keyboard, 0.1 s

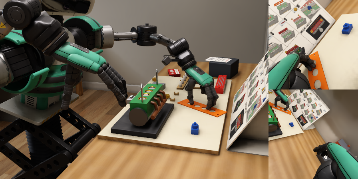R -100 229 583, 1 100 0, 99 -1 16, 96, tips 15 -12 123, 21 106 124, 4 106 125, -13 107 122, -28 104 102. L 218 425 1004, 0 100 -1, -75 0 66, 54, tips 15 -12 124, 23 -82 125, 7 -80 125, -10 -40 66, -21 -39 59. Base. Camera 1256, -2 34 94, 100 6 0

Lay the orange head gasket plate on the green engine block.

L> x1 thumb 0 0 1
